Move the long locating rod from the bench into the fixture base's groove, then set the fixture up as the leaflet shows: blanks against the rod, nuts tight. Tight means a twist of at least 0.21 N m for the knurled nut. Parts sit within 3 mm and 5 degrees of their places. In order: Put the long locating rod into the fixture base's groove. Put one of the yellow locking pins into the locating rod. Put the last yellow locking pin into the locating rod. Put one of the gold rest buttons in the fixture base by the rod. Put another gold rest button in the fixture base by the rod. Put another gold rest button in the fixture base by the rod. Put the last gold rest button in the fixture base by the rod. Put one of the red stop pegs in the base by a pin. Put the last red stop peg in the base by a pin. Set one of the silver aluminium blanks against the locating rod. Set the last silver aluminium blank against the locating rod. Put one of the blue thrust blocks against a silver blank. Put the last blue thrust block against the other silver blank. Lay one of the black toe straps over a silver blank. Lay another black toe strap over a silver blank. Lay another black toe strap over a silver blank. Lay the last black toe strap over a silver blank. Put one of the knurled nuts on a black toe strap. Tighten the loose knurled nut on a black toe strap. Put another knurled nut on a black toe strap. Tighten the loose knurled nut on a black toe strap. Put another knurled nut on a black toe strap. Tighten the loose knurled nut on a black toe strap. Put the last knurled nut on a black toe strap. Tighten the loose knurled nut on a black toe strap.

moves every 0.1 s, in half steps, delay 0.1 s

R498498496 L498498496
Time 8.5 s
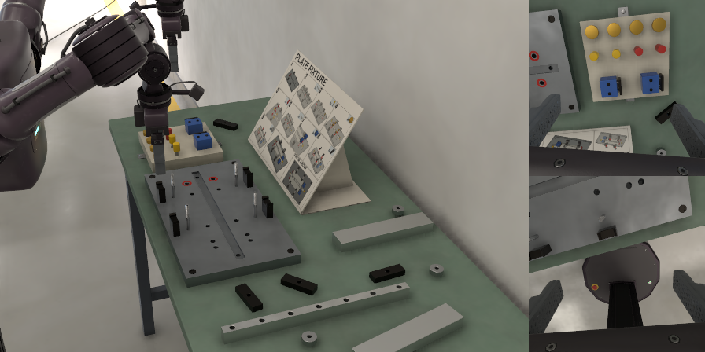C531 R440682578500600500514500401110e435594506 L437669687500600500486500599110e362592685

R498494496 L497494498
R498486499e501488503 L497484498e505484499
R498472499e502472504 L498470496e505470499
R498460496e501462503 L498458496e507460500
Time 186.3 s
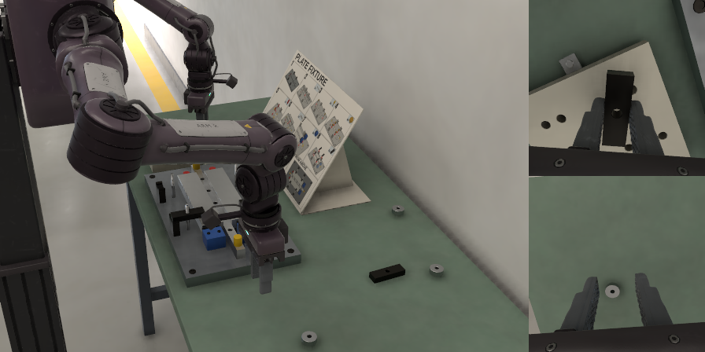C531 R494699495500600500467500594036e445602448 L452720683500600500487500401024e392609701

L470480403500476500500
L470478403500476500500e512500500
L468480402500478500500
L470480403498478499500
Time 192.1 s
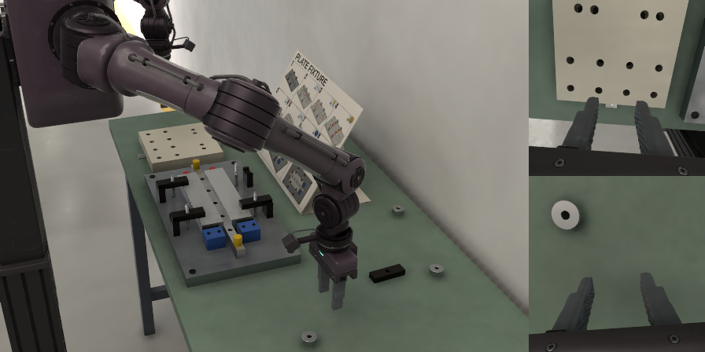C531 R528726517500600500461500592046e486608478 L427700689500600500533499406036e360599696

R497498498 L497498498
hold
B502501500
B509505500
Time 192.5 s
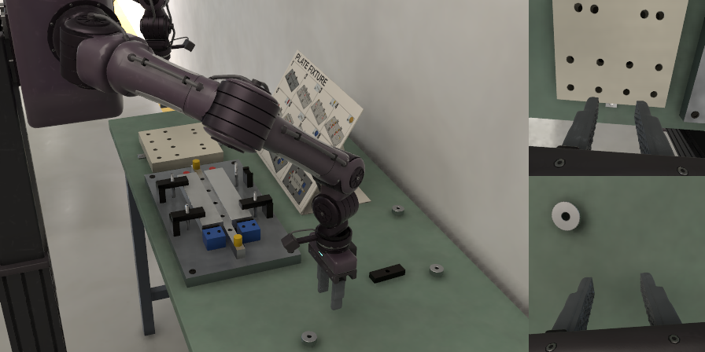C531 R528726516500600500461500592046e486608478 L426700689500600500533500406036e359599696

B520509500
B530514500
B537518501
B543520501
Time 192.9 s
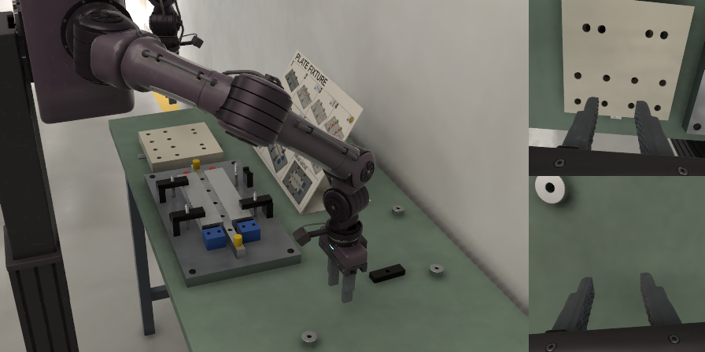C531 R537726525500600500461500592046e496608488 L436699698500600500533500406036e369599706

B546521500
B546522500
B543521500
B538518500
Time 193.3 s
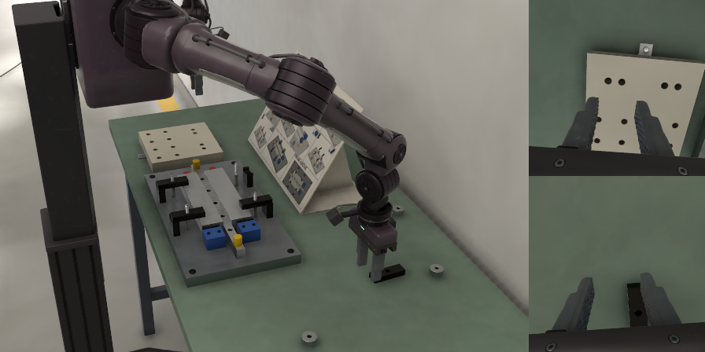C531 R552726540500600500461500592046e508608500 L450700713500600500534500406036e381599717

B531515500
B522511500
B513506500
hold
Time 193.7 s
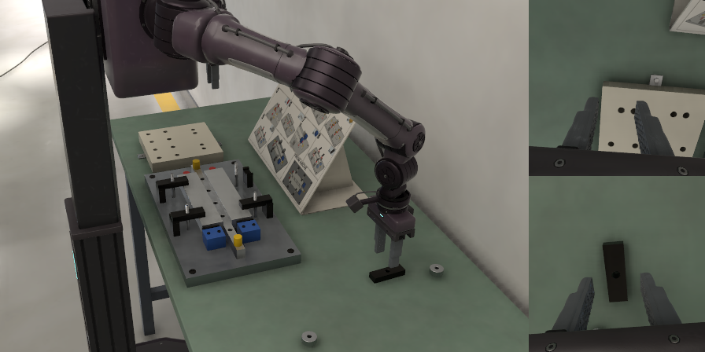C531 R562726550500600499461500592046e520608511 L460700723500600499534499406036e392599729

hold
hold
hold
hold
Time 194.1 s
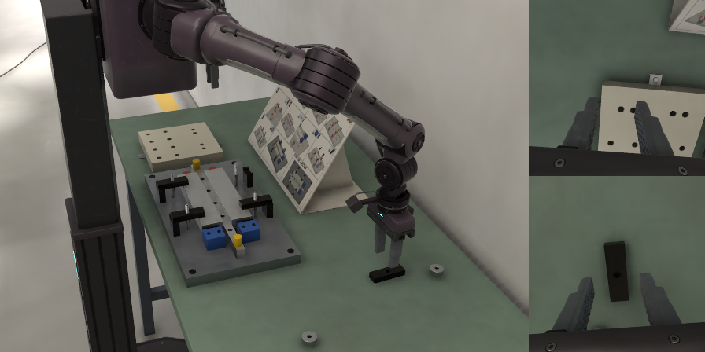C531 R561726549500600500461500592046e520608511 L459699722501600500534500406036e392599729

hold
hold
hold
hold
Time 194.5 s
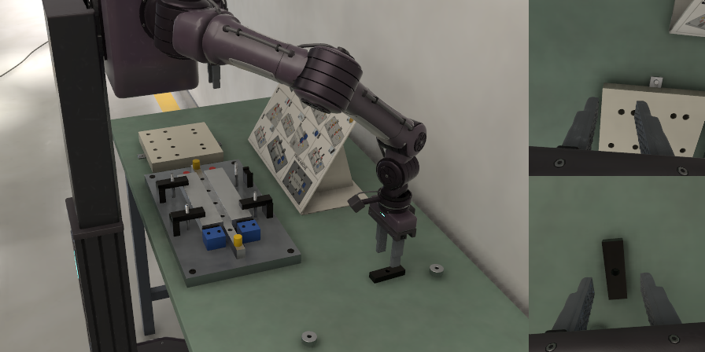C531 R562726550500600500461500592046e520608511 L460700722500600500534500406036e393599729

hold
R501510498
R503524499
R501536498
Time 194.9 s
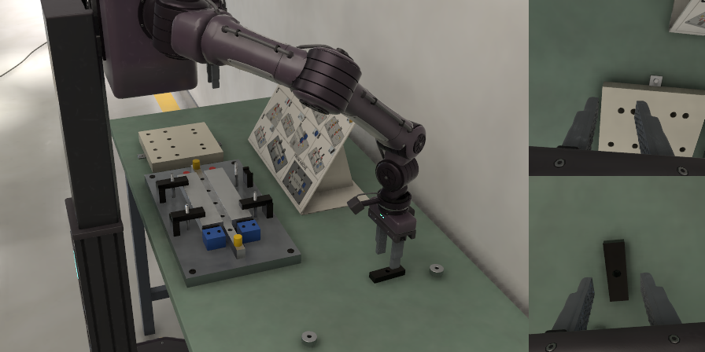C531 R562729550500600500461500592046e521609512 L460700722500600500534500406036e393599729

R501542498
R498536499
R498526499
R497514498
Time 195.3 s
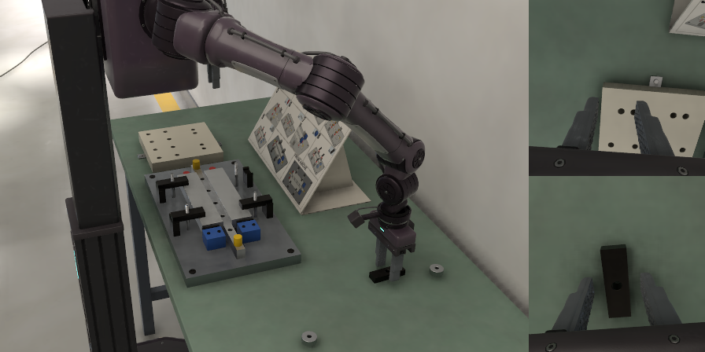C531 R562737550500600500461500592046e522614516 L460700722500600500534500406036e393599729

hold
R498498499
R498498499501500498460
R498498499501500498460
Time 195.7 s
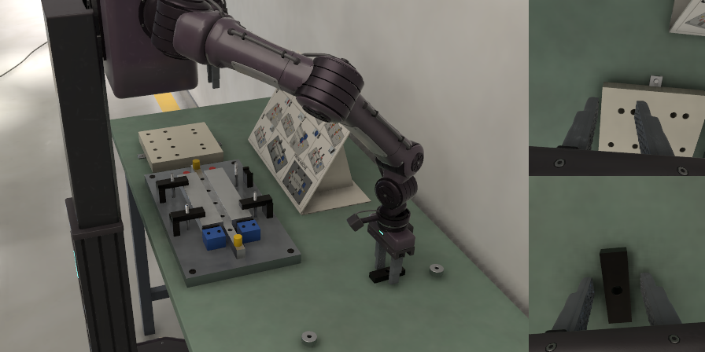C531 R562737550500600500461500592046e522614516 L460700722500600500534500406036e393599729

R498500499500500500460
hold
R498498499
R498498499500500500464
